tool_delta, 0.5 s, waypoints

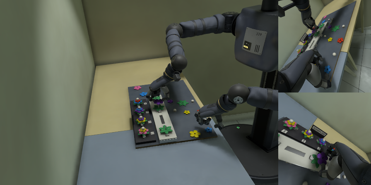R 38 604 969, 0 100 1, -100 0 6, 18, tips 17 23 107, 17 69 108, 6 45 66, -10 42 58, -22 41 53. L 238 636 790, 0 100 0, 82 0 -57, 29, tips 16 -16 107, 16 -78 107, 6 -43 74, -10 -40 66, -22 -39 59. Camera 667, -5 49 87, 100 9 0

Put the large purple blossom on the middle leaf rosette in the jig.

R502501501499500500497t499502499i500496499m500499502r500500501l501499502 L500500501500500500500t500500500i500500500m500500500r500500500l501500499
